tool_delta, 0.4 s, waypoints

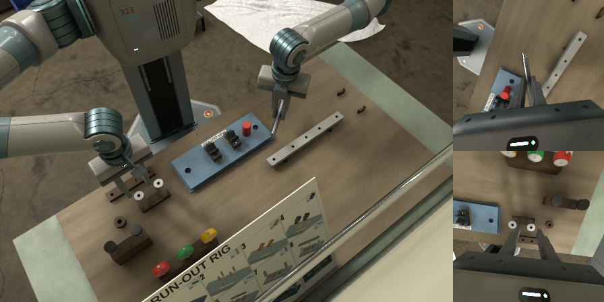R -257 836 383, 0 100 0, -81 0 -59, 45. L 122 872 625, 0 100 0, 95 0 -31, 16. Base. Camera 977, -3 87 50, 100 4 0

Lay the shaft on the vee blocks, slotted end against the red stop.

R500501500500500500500 L411398492501500553492 B500500500
